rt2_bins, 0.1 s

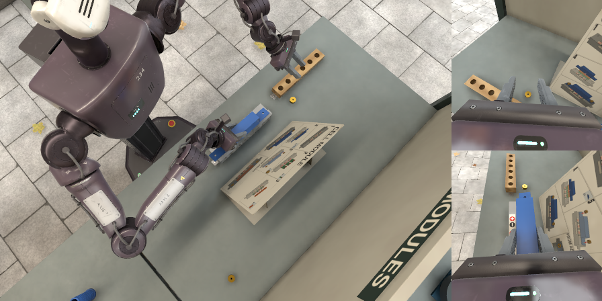R 400 122 984, 34 65 -68, 93 -32 16, 38. L 491 418 1032, 76 9 -64, 12 -99 0, 44. Base. Camera 520 -192 1976, -12 22 -97, 88 48 0

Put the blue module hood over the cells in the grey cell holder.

0 128 137 124 127 126 129 255 128 128 128 128 128 128 154 128 128 128
